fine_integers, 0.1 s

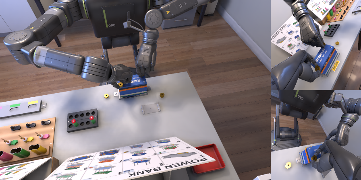R 456 -51 101, 0 0 -100, -68 74 0, 6, tips 15 32 124, 15 62 125, 7 44 63, -10 41 56, -22 41 52. L 413 53 101, 0 0 -100, -89 46 0, 6, tips 14 -32 124, 15 -62 125, 6 -44 63, -10 -42 56, -22 -42 51. Base. Camera 899 -52 669, -57 8 -82, 19 98 -3
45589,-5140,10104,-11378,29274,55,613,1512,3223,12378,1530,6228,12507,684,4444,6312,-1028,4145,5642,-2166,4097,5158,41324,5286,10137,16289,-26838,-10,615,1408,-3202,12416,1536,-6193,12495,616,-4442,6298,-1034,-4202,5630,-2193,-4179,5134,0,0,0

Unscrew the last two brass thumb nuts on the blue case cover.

45642,-5204,10094,-16062,27009,62,0,1645,4740,11847,1754,4607,11955,682,4516,6245,-1046,4147,5603,-2145,4162,5097,41291,5274,10129,20488,-23774,-13,0,1730,-4709,11879,1772,-4552,11895,611,-4447,6285,-1057,-4224,5610,-2127,-4094,5200,-4,4,3
